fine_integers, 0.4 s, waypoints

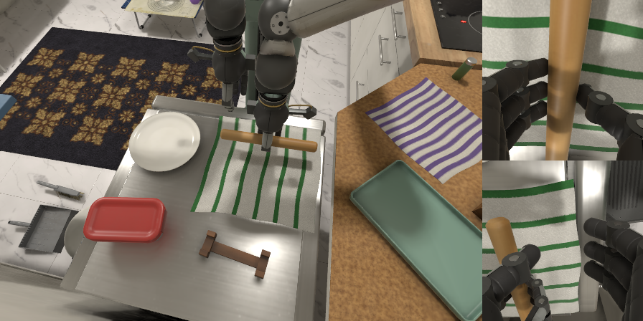R 391 -88 962, 0 1 -100, -100 7 0, 40, tips 0 -30 145, 23 28 146, 0 28 146, -23 28 146. L 476 14 910, -1 1 -100, 100 -7 -1, 21, tips 0 20 143, 23 -19 146, 0 -19 146, -23 -19 146. Camera 849 3 1465, -48 -8 -88, -12 99 -2
39079,-8803,96151,-21402,22856,81,4011,0,-3020,14464,2303,2761,14619,0,2761,14619,-2303,2761,14619,47636,1370,90988,-22859,-21407,-12,2141,0,1985,14343,2303,-1927,14598,0,-1925,14598,-2303,-1923,14597

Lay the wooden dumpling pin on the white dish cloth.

39050,-8782,96162,-21399,22854,87,4055,0,-3012,14472,2303,2712,14650,0,2712,14650,-2303,2712,14650,47706,1321,88244,-22866,-21407,-21,645,0,-631,13059,2303,-264,14003,0,-262,14002,-2303,-260,14002
